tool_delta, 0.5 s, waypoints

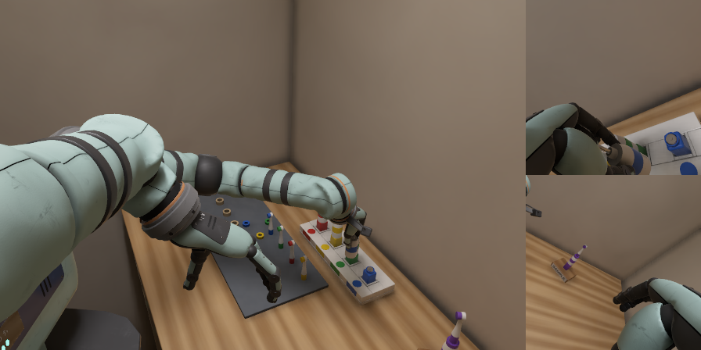R -45 381 350, 0 100 0, 99 0 -10, 81, tips 13 -10 103, 18 89 104, 3 90 105. L 193 648 726, 0 100 0, -59 0 -81, 11, tips 13 -23 104, 13 -56 105, 5 -37 53. Base. Camera 1586, -1 54 84, 100 2 0

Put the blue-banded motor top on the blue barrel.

R500500500 L547486514501500466489t502487497i502512496m500500500 B500500500
